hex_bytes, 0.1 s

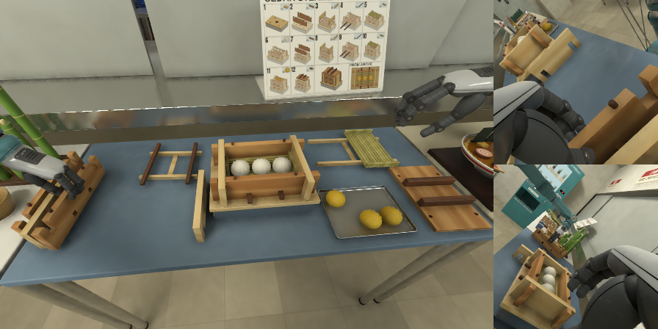R 340 238 356, -41 91 4, -91 -41 9, 51, tips 15 14 124, 24 79 125, 7 80 126. L -453 424 326, 0 100 0, -100 0 -4, 11, tips 15 -33 124, 23 -59 125, 6 -59 125. Base. Head -5 45. Camera 495, 0 70 71, 100 0 0

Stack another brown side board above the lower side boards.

8008008008008008007858008008008008008008008008007FE7F56F2800800800FFF800800800800800800800800800800800800800800
